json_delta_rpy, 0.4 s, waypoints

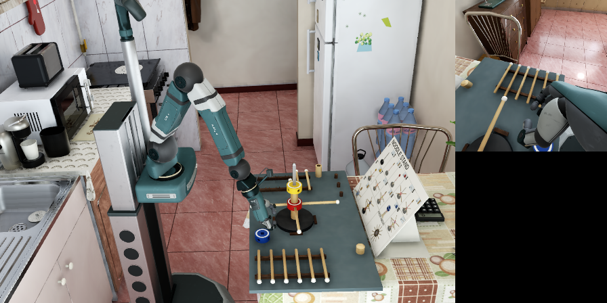R 479 -148 142, 51 43 -74, -1 -86 -50, 12, tips 17 27 107, 18 65 108, 7 43 74. Base. Camera 531 -1474 1192, -13 86 -50, 99 11 -8

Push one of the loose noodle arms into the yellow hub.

{"arm": {"position": {"x": -23.4, "y": -62.9, "z": -30.0}, "rotation": {"roll": 10.1, "pitch": 8.7, "yaw": -27.1}, "grip": 0.09, "thumb": {"thumb_x": 0.5, "thumb_y": 3.1, "thumb_z": -0.4}, "index": {"index_x": 0.2, "index_y": -2.2, "index_z": -0.5}, "middle": {"middle_x": 0.0, "middle_y": 0.0, "middle_z": 1.0}}}
